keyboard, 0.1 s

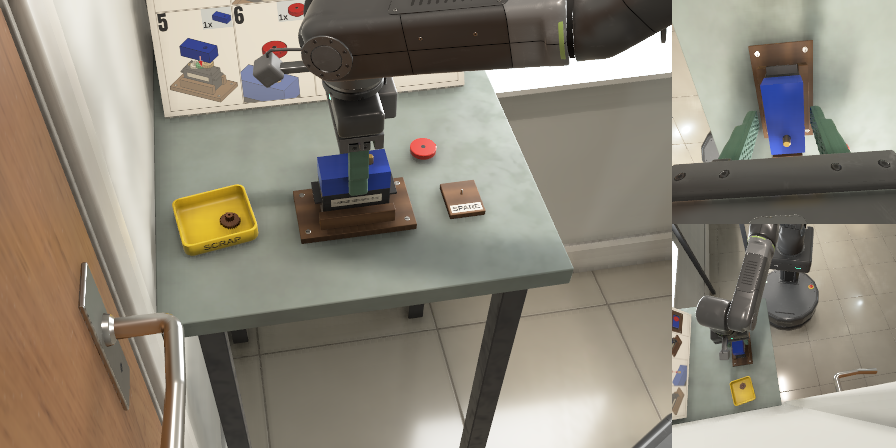R 8 656 663, 0 100 0, -16 0 99, 54. Camera 739, -1 75 66, 100 2 0

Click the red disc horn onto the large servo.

> d6 r10 w5 x4
